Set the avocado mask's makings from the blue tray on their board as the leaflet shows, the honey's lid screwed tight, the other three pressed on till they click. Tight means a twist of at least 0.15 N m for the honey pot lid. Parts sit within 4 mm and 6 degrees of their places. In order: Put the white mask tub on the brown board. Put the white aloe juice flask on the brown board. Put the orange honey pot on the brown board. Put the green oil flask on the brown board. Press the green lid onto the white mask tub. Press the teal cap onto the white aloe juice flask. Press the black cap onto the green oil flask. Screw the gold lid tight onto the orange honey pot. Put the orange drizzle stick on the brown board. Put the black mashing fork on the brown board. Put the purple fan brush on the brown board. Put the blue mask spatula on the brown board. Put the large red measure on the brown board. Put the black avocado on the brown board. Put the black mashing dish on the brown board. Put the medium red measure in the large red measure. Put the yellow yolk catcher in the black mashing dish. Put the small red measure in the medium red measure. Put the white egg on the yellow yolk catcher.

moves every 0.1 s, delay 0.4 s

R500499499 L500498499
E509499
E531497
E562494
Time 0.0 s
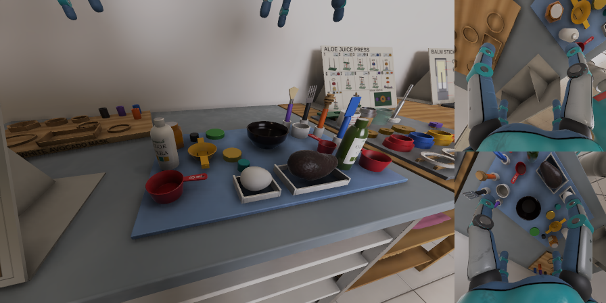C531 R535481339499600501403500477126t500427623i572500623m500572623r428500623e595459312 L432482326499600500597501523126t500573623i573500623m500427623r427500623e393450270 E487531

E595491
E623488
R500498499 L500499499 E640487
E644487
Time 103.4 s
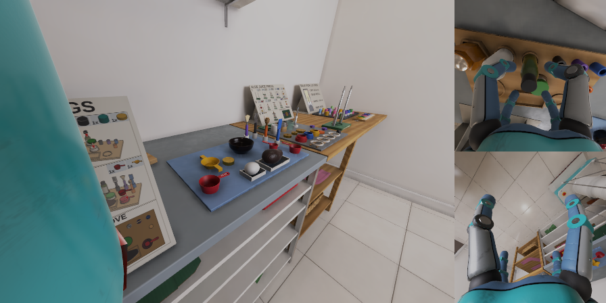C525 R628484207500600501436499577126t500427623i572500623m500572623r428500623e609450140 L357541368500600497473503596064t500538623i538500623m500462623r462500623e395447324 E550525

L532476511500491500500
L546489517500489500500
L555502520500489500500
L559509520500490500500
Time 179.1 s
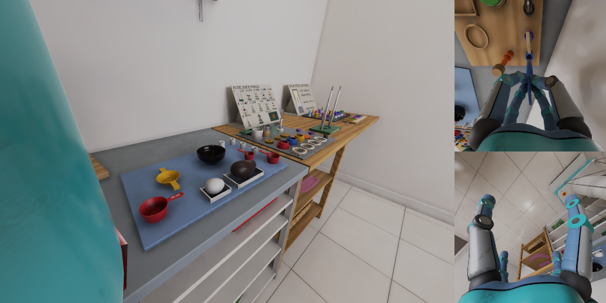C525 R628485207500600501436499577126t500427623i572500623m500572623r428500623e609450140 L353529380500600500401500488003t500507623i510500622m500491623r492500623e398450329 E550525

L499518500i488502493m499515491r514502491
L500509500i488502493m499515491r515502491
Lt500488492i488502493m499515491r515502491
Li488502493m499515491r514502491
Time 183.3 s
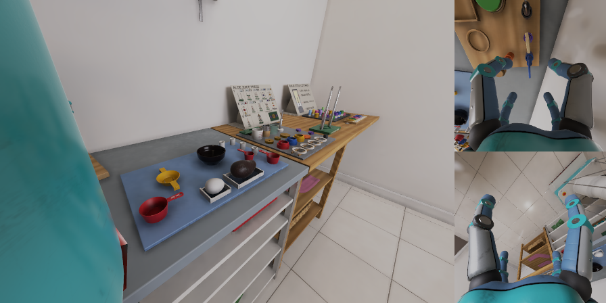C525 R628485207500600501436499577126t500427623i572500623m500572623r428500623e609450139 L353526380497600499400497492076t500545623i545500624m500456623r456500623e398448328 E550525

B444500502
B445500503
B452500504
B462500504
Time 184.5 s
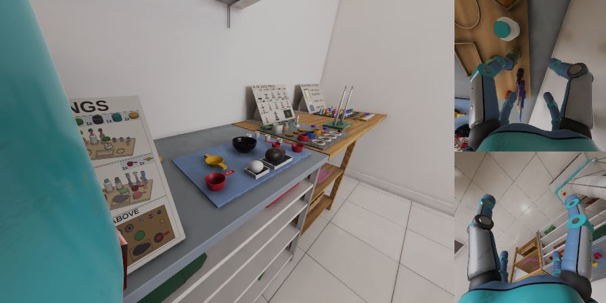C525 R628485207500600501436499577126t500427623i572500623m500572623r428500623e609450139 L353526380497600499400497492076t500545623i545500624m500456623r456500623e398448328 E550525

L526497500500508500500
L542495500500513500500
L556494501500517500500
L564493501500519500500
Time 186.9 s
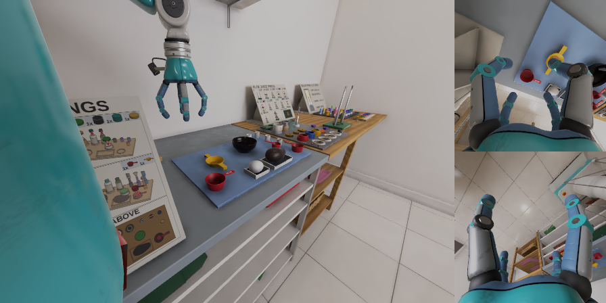C525 R628485207500600501436500577126t500427623i572500623m500572623r428500623e609450139 L475521353498600500470499595076t500545623i545500624m500456623r456500623e418432330 E550525

L514550489500517498500e533528519
L510540492500513498500e523526515
L506524495500508498500e515516508
L502510498500504499500e506507503
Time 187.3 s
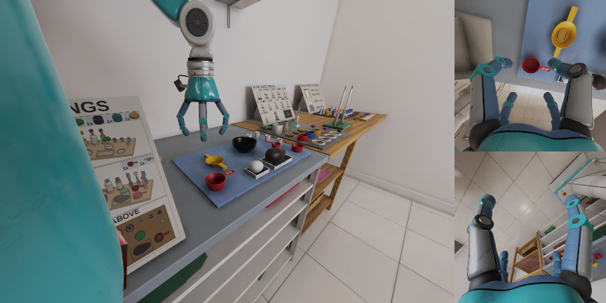C525 R628485207500600501436500577126t500427623i572500623m500572623r428500623e609450140 L488536344498600500496500600076t500545623i545500624m500456623r456500623e440432336 E550525

hold
hold
hold
hold
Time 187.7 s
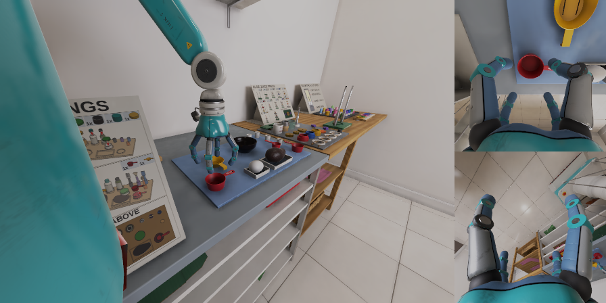C525 R628485207500600501436499577126t500427623i572500623m500572623r428500623e609450139 L492551341500600499513501599076t500545623i545500624m500456623r456500623e448440340 E550525

hold
L499497500
hold
hold
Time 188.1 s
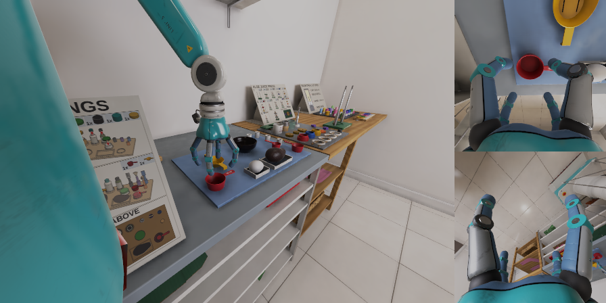C525 R628485207500600501436499577126t500427623i572500623m500572623r428500623e609450140 L492551341500600500513500599076t500545623i545500624m500456623r456500623e448440340 E550525

hold
hold
L499497502501500500500
L497496504502499500500
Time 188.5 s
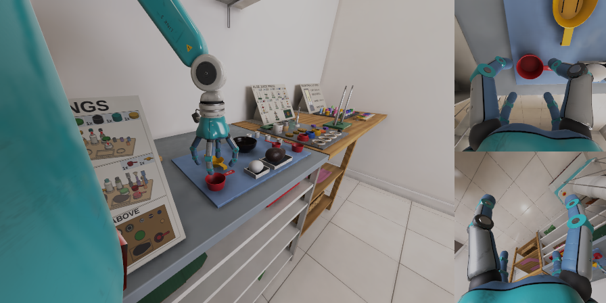C525 R628485207500600501436499577126t500427623i572500623m500572623r428500623e609450140 L492551342500600500513500599076t500545623i545500624m500456623r456500623e447440340 E550525

L495494507502498500500
L493491510502498500500
L491489514503497501500e491493497
L489487516504496501500e491490495
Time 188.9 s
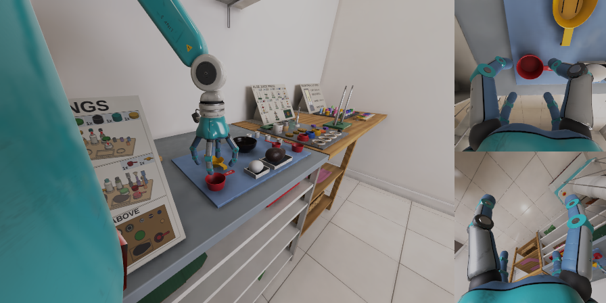C525 R628485207500600501436499577126t500427623i572500623m500572623r428500623e609450140 L492550342500600501513499599076t500545623i545500624m500456623r456500623e447439340 E550525

L488485517505496500500e488490494
L485484518505496500500e484491494
L483484519505495500500e482492494
L482483519505494500500e480493494
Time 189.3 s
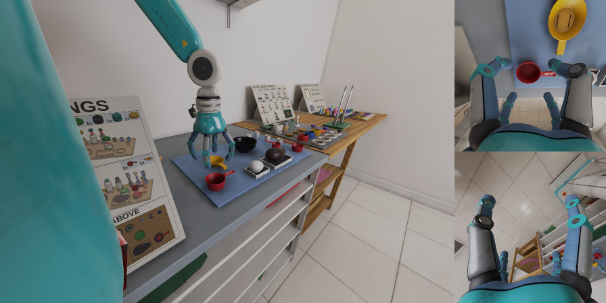C525 R628485207500600501436500577126t500427623i572500623m500572623r428500623e609450140 L488547347499600504509496600076t500545623i545500624m500456623r456500623e443437339 E550525

L480483519505493500500e478495494
L479483518505493499500e477495493
L479485515504493499500e476497493
L479487513503493499500e476500493
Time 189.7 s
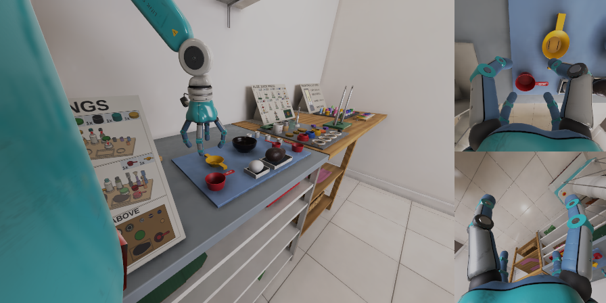C525 R628485207500600501436499577126t500427623i572500623m500572623r428500623e609450140 L482541356499599511502489599076t500545623i545500624m500456623r456500623e435433336 E550525

L480489511503492498500
L481492509502493498500
L483495505500493498500e475509496
L485498502499494498500e475513498
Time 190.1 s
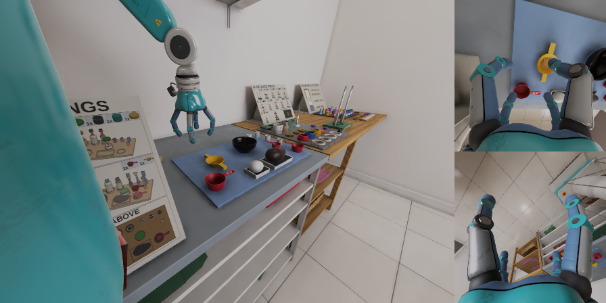C525 R628485207500600501436499577126t500427623i572500623m500572623r428500623e609450140 L473535363499598517491482598076t500545623i545500624m500456623r456500623e424432333 E550525

L489501500498495497500e478515499
L493504497497496497500e481517500
L497507495497497497500e483520502
L501509492496498497500e486522504
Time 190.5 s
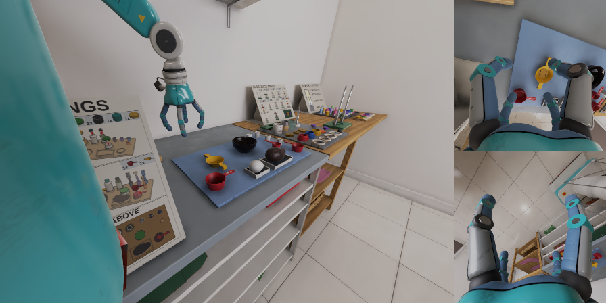C525 R628485207500600501436499577126t500427623i572500623m500572623r428500623e609450140 L466533366500598519480482596076t500545623i545500624m500456623r456500623e413436331 E550525

L505510490495500497500e490523506
L509511488495501498500e494523508
L513511487495502498500
L515511486495504498500
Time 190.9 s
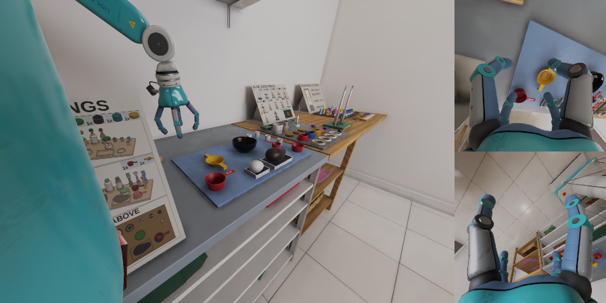C525 R628485207500600501436499577126t500427623i572500623m500572623r428500623e609450140 L464535365504599515474487596076t500545623i545500624m500456623r456500623e406444332 E550525

L517509486496505499500e505520511
L519508484496506500500e509516512
L523506483496507500500e514515514
L522505484497507500500e515514513
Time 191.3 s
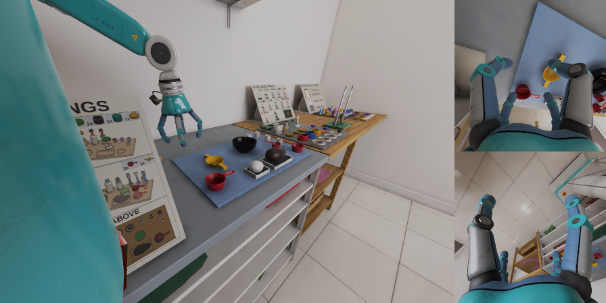C525 R628485207500600501436499577126t500427623i572500623m500572623r428500623e609450140 L468541359508599507476495597076t500545623i545500624m500456623r456500623e404454335 E550525

L518504486498508501500e513511511
L517502486499508501500e514509510
L517500486499508501500e517506510
L516500488499508502500e518504510
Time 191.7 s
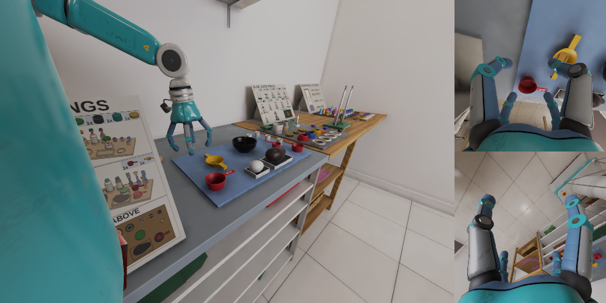C525 R628485207500600501436499577126t500427623i572500623m500572623r428500623e609450140 L477545353508600500485501599076t500545623i545500624m500456623r456500623e409461341 E550525

L514499490500507502500e518503509
L512498491501507502500e515502507
L510498492501506502500e513500506
L508498493501505502500e513500505
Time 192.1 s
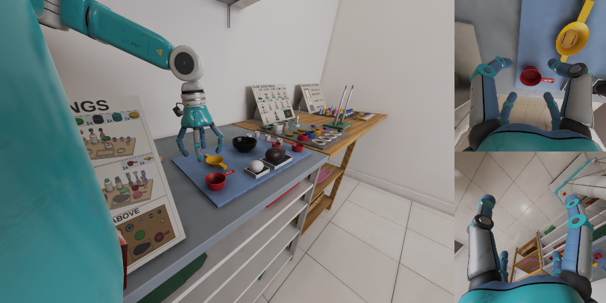C525 R628485207500600501436499577126t500427623i572500623m500572623r428500623e609450140 L484546347506600497497503600076t500545623i545500624m500456623r456500623e416464345 E550525

L507497494501505502500e511498504
L505497495501504501500e509498503
L504497497501503501500e507498502
L502498498501502501500
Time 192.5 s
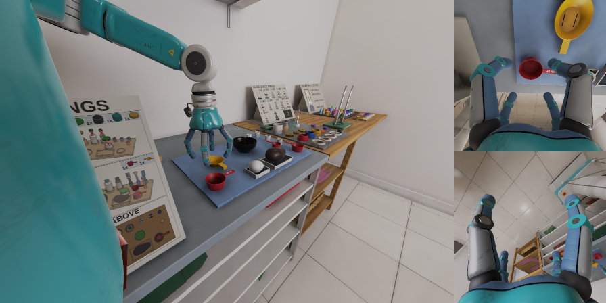C525 R628485207500600501436500577126t500427623i572500623m500572623r428500623e609450140 L489546343502600498506502600076t500545623i545500624m500456623r456500623e422464348 E550525

L501498498
L501497499500501500500
hold
hold
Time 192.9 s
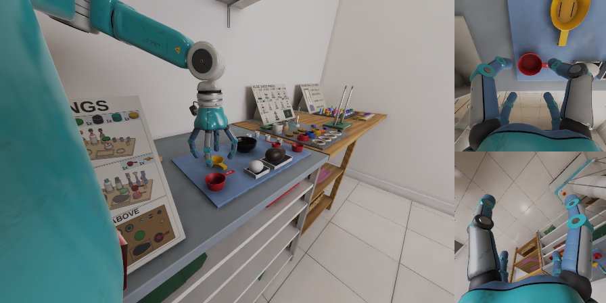C525 R628484207500600501436500577126t500427623i572500623m500572623r428500623e609450140 L492545342500600499512501599076t500545623i545500624m500456623r456500623e426463349 E550525

L499507499
L499517499
L499527499501499501500
L500531499
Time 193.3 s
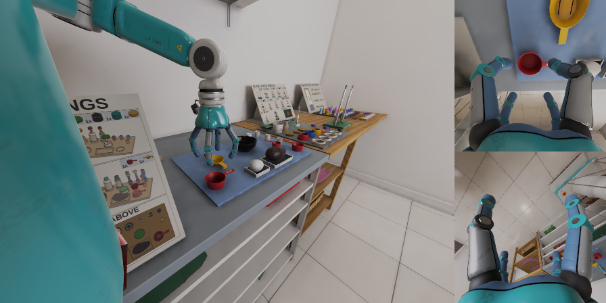C525 R628484207500600501436499577126t500427623i572500623m500572623r428500623e609450140 L492545342500600499513501599076t500545623i545500624m500456623r456500623e426462349 E550525

L500528499
L500521500
L499514500
L499509499
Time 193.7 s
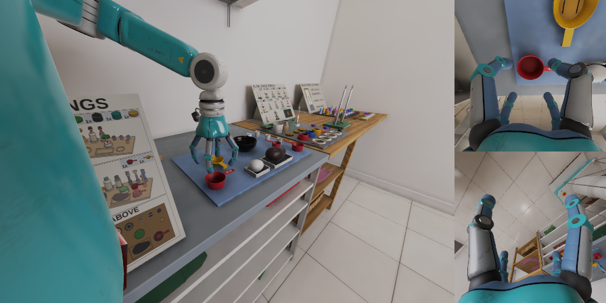C525 R628484207500600501436499577126t500427623i572500623m500572623r428500623e609450140 L492554341499600500512500599076t500545623i545500624m500456623r456500623e429468351 E550525

L500504499
hold
hold
hold
